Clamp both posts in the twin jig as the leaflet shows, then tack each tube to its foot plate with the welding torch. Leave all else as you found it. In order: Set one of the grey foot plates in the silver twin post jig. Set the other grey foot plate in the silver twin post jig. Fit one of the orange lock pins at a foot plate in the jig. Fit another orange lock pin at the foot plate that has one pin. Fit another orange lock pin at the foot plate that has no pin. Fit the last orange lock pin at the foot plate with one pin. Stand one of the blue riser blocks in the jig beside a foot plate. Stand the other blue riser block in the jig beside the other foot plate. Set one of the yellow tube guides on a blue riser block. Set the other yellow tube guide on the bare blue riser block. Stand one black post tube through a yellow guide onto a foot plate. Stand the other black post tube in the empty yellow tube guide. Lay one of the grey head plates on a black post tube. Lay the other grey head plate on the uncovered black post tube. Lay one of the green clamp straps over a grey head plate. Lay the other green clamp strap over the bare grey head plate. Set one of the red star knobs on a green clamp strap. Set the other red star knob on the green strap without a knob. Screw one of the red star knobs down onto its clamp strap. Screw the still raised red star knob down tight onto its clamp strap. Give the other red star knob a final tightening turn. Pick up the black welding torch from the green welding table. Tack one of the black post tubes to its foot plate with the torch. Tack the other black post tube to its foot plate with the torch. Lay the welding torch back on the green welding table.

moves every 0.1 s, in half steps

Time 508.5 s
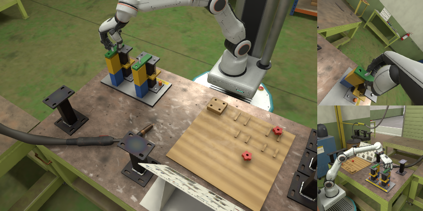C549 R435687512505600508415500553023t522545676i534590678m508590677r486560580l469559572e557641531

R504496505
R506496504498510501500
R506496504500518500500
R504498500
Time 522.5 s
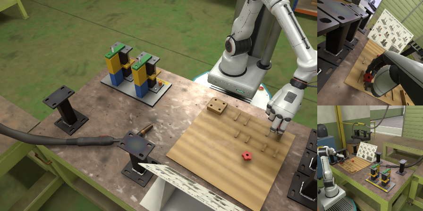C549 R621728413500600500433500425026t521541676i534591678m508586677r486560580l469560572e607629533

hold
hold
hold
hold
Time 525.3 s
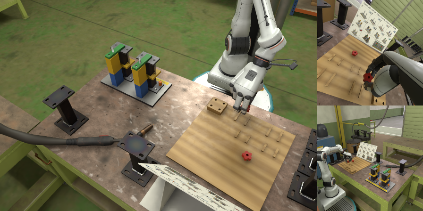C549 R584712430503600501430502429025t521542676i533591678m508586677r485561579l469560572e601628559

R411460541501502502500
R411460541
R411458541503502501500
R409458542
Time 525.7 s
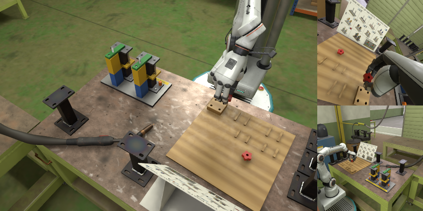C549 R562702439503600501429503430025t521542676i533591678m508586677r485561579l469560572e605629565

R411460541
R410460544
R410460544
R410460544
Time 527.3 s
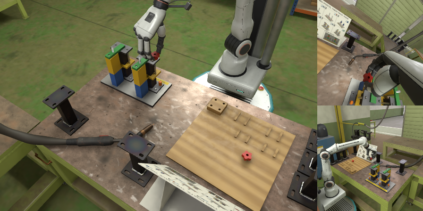C549 R487670475503600501428503431025t521542676i533591678m508586677r485561579l469560572e593628545

R417476549496510502500
R431496541496512502500
R449516532497510504500
R473530518499506503500
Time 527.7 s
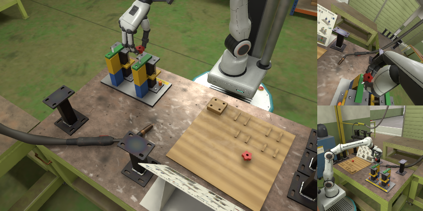C549 R469668484503600498423501437025t521542676i533591678m508586677r485561579l469560572e583629543

R494528505
R503516501
Rt504534488i497477492m500489496
Rt504530490i497479493m500491497
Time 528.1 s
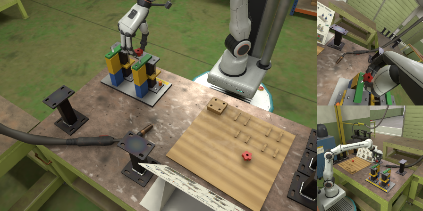C549 R467672485502600498422501437025t521542676i533591678m508586677r485561579l469560572e584629543

R502498499t503526492i498481494m500492497
Rt504526492
hold
R503498501
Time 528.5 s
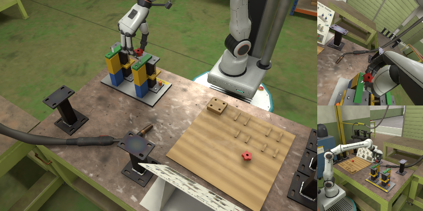C549 R468672485502600498422501437026t520541676i535591678m509586678r485561579l469560572e584629543

R504498500
hold
hold
hold
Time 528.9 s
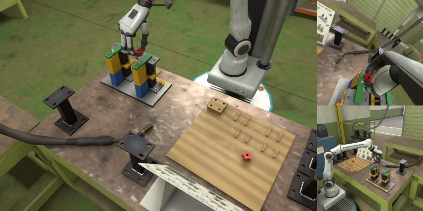C549 R468672485502600498422500437026t520541676i535591678m509586678r485561579l469560572e584629543

Rt506526492
hold
hold
hold
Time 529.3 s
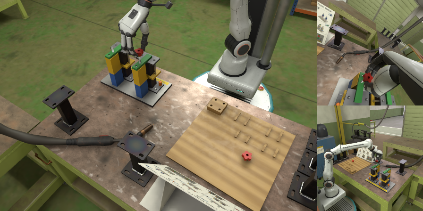C549 R468672485502600498422501437026t521541676i535591678m509586678r485561579l469560572e584629543

hold
hold
hold
hold
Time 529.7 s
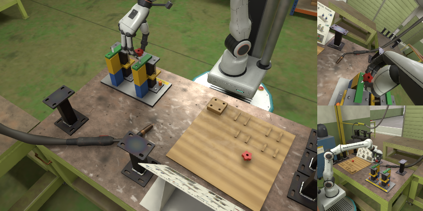C549 R468672485502600498422501437026t521541676i535591678m509586678r485561579l469560572e584629543

hold
hold
hold
hold
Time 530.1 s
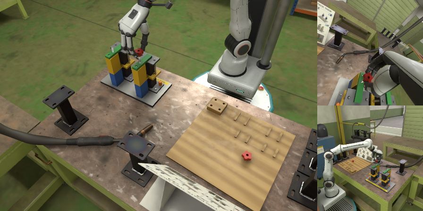C549 R468672485502600498422501437026t521541676i535591678m509586678r485561579l469560572e584629543

hold
Ri496481493
hold
hold
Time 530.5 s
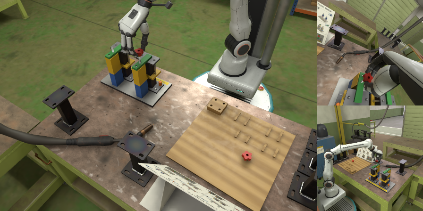C549 R468672485502600498422501437026t521541676i535591678m509586677r485561579l469560572e584629543

hold
hold
hold
hold
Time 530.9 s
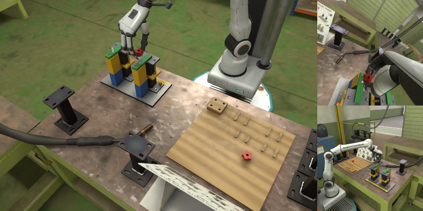C549 R468672485502600498422501437026t521541676i535591678m509586677r485561579l469560572e584629543

R503506501498502501500
R504512500
R504514500499502503500
R503510501
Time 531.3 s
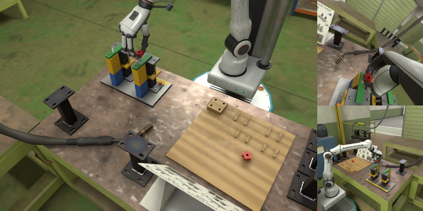C549 R468674485501600497421499438026t521541676i535591678m509586677r485561579l469560572e586629544

R501508502
R501506502t506527492m500492497
R501506502
R503508501
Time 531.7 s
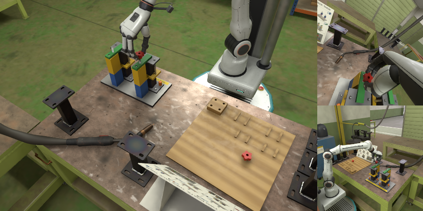C549 R468676485501600497421499439026t521541676i535591678m509586677r485561579l469560572e587629544

Rt506529491i496479493
R500508500t506533489i496478492m499490496
R500508500t507537487i495476491m499488495
Rt507539486i495475491m499487495
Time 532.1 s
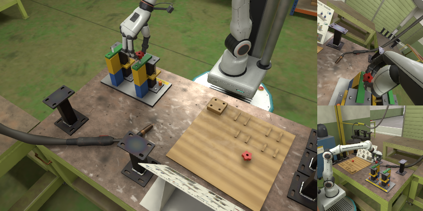C549 R468676485501600497421499439025t521541676i534591678m508585677r485561579l469560572e587629544

hold
R500506500m500488495
R497502499
R498502496
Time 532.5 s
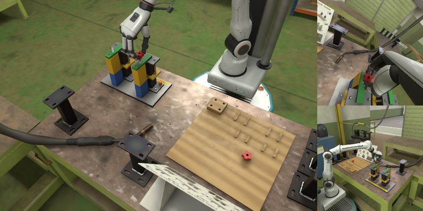C549 R468676485501600497421499439025t522541676i533591678m508585677r485561579l469560572e586629544

R503502496
R506502499
R508502503
R504502505
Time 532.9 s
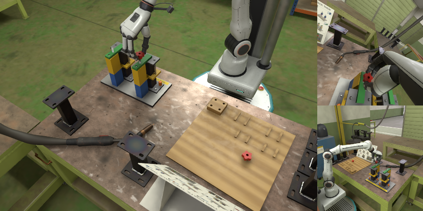C549 R469676485501600497421499439025t522541676i533591678m508585677r485561579l469560572e587629544

R502502508
R499502507
R495502504t505538485
R494502501
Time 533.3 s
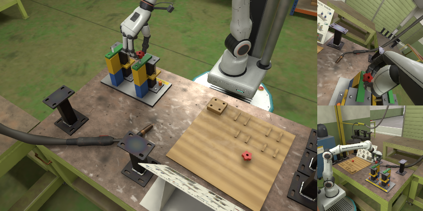C549 R468676485501600497421499439025t522541676i533591678m508585677r485561579l469560572e587629544

R495504498
R497504495
R499502494
R504500494t505533488i497476491m500490496
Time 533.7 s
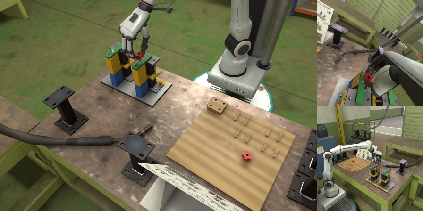C549 R468676485501600497421499439025t521542676i533591678m508585677r485561579l469560572e586629544

R509498496t505528491i497479493m500493497r500501499
R510498497t505532489i496477492m500491496
R509498500t507536487i496475491m500488495
R509498505t507538486m500487495
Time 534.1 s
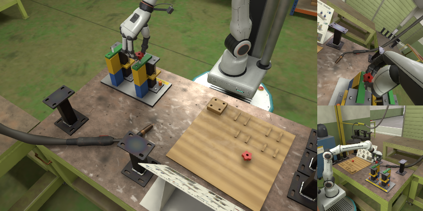C549 R468676485500600497421499439025t519542676i534591678m508587677r485561579l469560572e587629544

R508498507t508537486i496474490m500486495
R504500505
R502500499i494473490m499485494
R502502499
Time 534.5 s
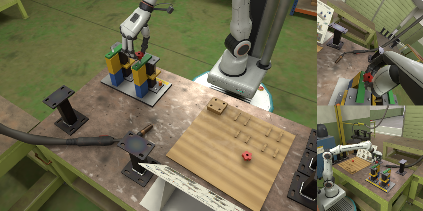C549 R468677485500600497421498439025t520543676i534591678m509587677r485561579l469560572e587629544

R504504498
R504504500
hold
hold
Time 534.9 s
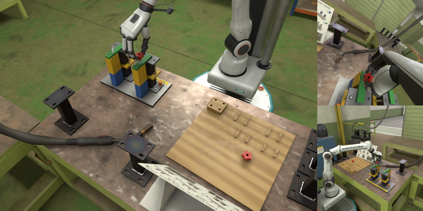C549 R468677485500600497421499439025t520543676i533591678m508586677r485561579l469560572e587629544

R503508501
R504516500
R504518500
R504514500
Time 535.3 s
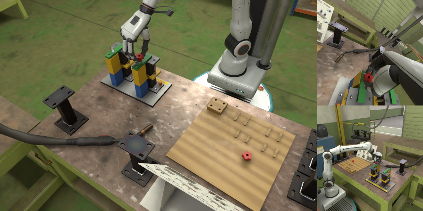C549 R468680485500600497421499439025t520543676i533591678m508587677r485561579l469560572e587629544

hold
hold
hold
R504500500
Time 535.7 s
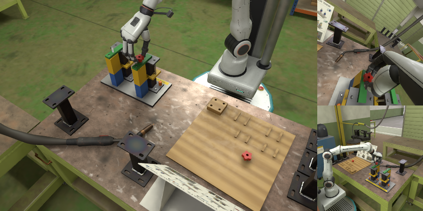C549 R468681485501600497421499439025t520543676i533592678m508586677r485561579l469560572e587629544

Rt507531490i497477492m500488496
Rt503514496i499490497m500495498
Rt500499500i500501500m500501500
Rt500499500
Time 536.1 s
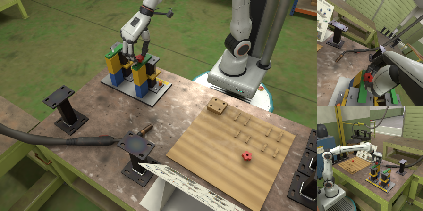C549 R468681485501600497421499439027t520542676i534593679m508588678r485561579l469560572e587629544

Rt500498500i499501500m500501500
Rt500498500i499501500m500502500
Rt500496500i499503500m500504500r500500501l500500501
Rt501495500i500505499m501509499r500499502l500499502
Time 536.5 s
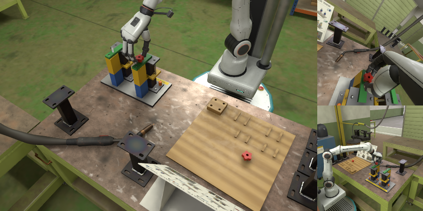C549 R468681485501600497421499439033t520539676i533596679m508591678r485561579l468560572e587629544

Rm501510500r500497509l501498504
Rt501498501i501501500m501507500r500498506l502497508
Rm500501501r500498509l501498505
Ri500498500m500498500r500499507l501497505
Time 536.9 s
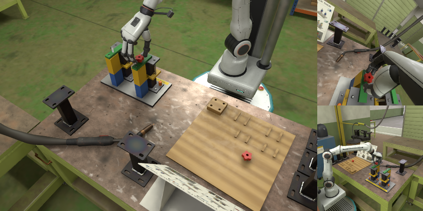C549 R469681485501600497421499439043t521535677i534599678m509600678r486558587l469557579e587629544

Rr500498505l501498504
Rm500499500r500500503
Rl501500502
Rr500500501l500501502
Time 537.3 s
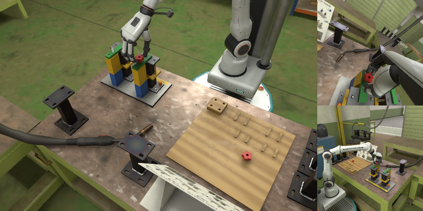C549 R468681485501600497421499439042t521535677i533598678m509598678r486557593l470555583e587629544

hold
hold
hold
hold
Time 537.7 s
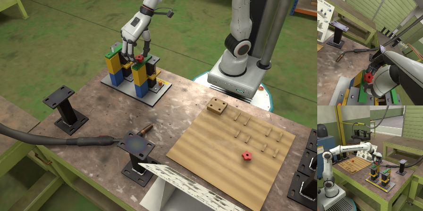C549 R468681485501600497421499439042t521535677i533598678m509598678r486557594l469555585e587629544

hold
hold
hold
hold
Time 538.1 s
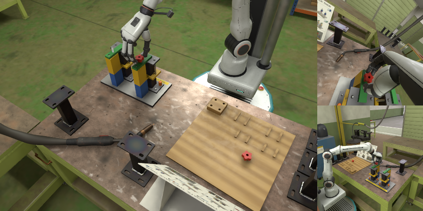C549 R468681485501600497421499439042t521535677i533598678m509598678r486557594l469555585e587629544

hold
hold
hold
hold
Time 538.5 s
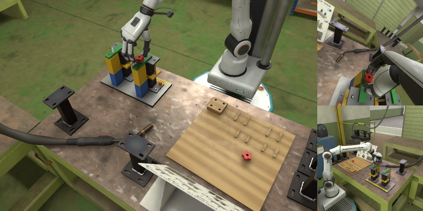C549 R468681485501600497421499439042t521535677i533598678m509598678r486557594l469555585e587629544

hold
hold
hold
hold
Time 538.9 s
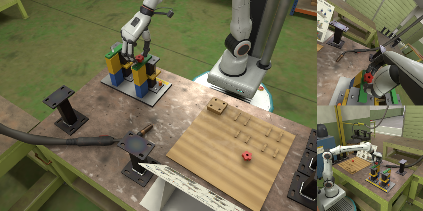C549 R468681485501600497421499439042t521535677i533598678m509598678r486557594l469555585e587629544

hold
hold
hold
hold
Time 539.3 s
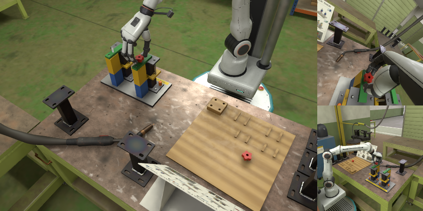C549 R468681485501600497421499439042t521535677i533598678m509598678r486557594l469555585e587629544

hold
R500496500t501500500
R500480500t501495500i500505500m500505500
R502466499
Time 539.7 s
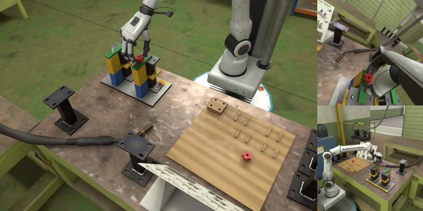C549 R468681485501600497421499439042t521535677i533598678m509598678r486557594l469555585e587629544

R509466496
R516478488500502500500t500499500
R531492472500504500500
R547506455500506500500
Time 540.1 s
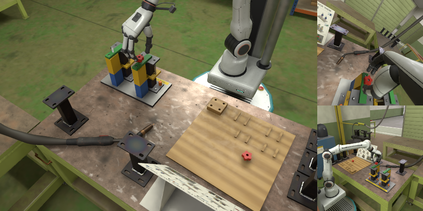C549 R472675482501600497420499440051t521530677i533603678m509603678r486557594l469555585e589628544

R564514440500510500500
R573516431498512501500
R578518428498510501500
R580520427500510500500
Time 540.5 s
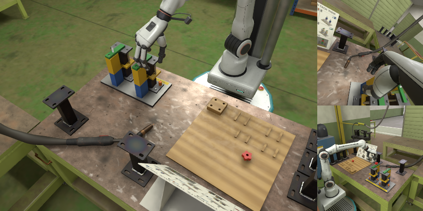C549 R487679468500600496416498447051t521530677i533603678m509603678r486557594l469555585e598627547

R579522425500510500500
R579522425500512500500
R577522426500512500500
R579524425499510498500
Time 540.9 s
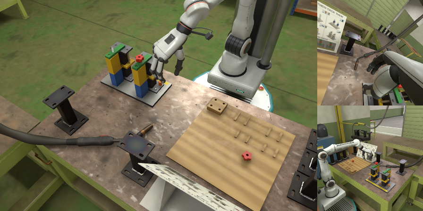C549 R504684452499600497411498455051t521530677i533603678m509603678r486557594l469555585e601627549

R579524425499510498500
R577522426500512500500
R577524426502512499500
R577524426502514499500
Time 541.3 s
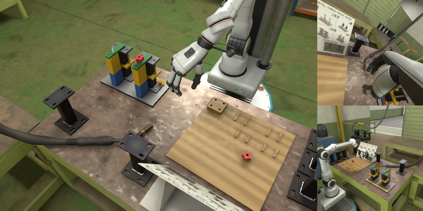C549 R519688438498600498408497462051t521530677i533603678m509603678r486557594l469555585e599627546

R577528426498518496500
R575532425497524495500
R570536430496526493500
R572540429496526493500
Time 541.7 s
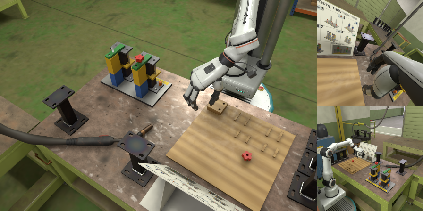C549 R538696420500600497402499480051t521530677i533603678m509603678r486557594l469556585e597629533

R574540433499530494500
R575540434502532495500
R577542433503530496500
R576544436504528498500
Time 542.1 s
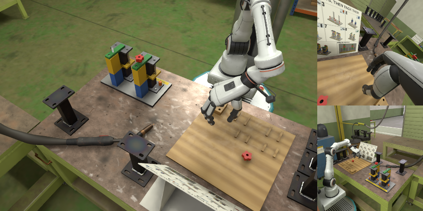C549 R555705406501600497400501503051t521530677i533603678m509603678r486557594l469556585e598635514

R578546437504526498500
R576544438502526499500
R575544439502526499500
R570544443502524499500
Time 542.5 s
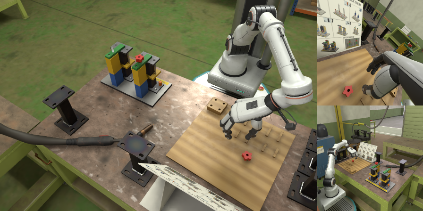C549 R572714392500600499403500524051t521530677i533603678m509603678r486557594l469556585e603647493

R560542450502520499500
R544536463502514499500
R523530480
R508526494499502498500
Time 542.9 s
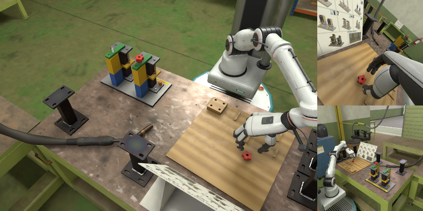C549 R582723384499600500406499535051t521530677i533603678m509603678r486557594l469556585e607661480

R498512501
hold
hold
R499498503
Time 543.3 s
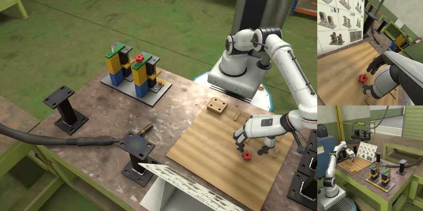C549 R582725384499600500407499536051t521530677i533603678m509603678r486557594l469556585e607661480

hold
hold
R493512499499498498500
R489526496499496498500
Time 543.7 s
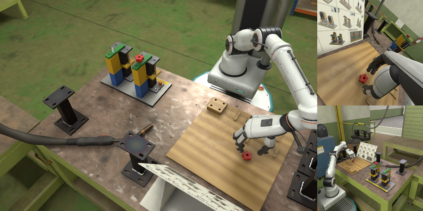C549 R582725384499600500406500535051t521530677i533603678m509603678r486557594l469556585e607661480

R489532496
R495528498499498498500
R496526500
R496522502
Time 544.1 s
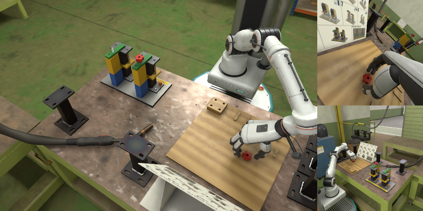C549 R580732383501600500406501533051t521530677i533603678m509603678r486557594l469556585e606662479

hold
R499502503
hold
R499498503
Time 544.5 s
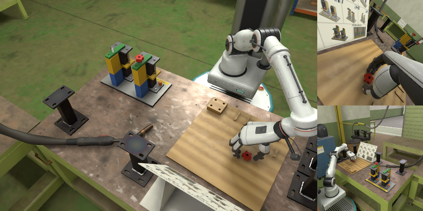C549 R580735383501600500406501533051t521530677i533603678m509603678r486557594l469556585e606662479

R499496503500498500500
hold
Rt500506500i500496500m500495500
Rt500511500i500490500m500490500
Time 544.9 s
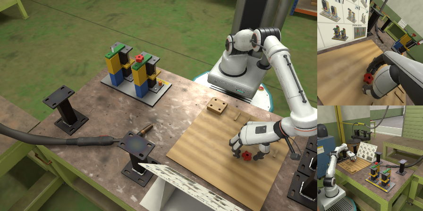C549 R580734383501600500405501533049t521531677i533602678m509602678r486557594l469556585e606661479

Rt500513500i500488500m500488500
Rt500512500i500488500m500488500
Rt500504498i500498499m500498499
Rt502519494i499492497m500494496r500500497l501500497
